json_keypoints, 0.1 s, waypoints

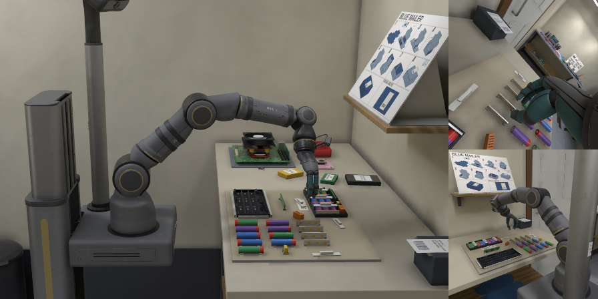R 567 -22 112, 0 0 -100, 0 -100 0, 22, tips 13 22 105, 20 57 106, 5 57 105. Base. Camera 264 -1561 668, 3 96 -27, 100 -3 1
{"arm": {"points": [566.8, -21.9, 232.1, 566.5, -0.7, 112.1, 566.6, -43.1, 112.1], "thumb": [12.8, 21.7, 104.7], "index": [19.9, 56.8, 105.6], "middle": [5.4, 56.7, 105.3]}, "base": [0.0, 0.0, 0.000]}

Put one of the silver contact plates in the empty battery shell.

{"arm": {"points": [566.4, -22.2, 197.4, 566.3, -0.7, 77.4, 566.3, -43.5, 77.3], "thumb": [12.3, 21.0, 105.1], "index": [19.8, 57.0, 105.6], "middle": [5.4, 56.9, 105.4]}, "base": [0.5, -0.8, -0.001]}
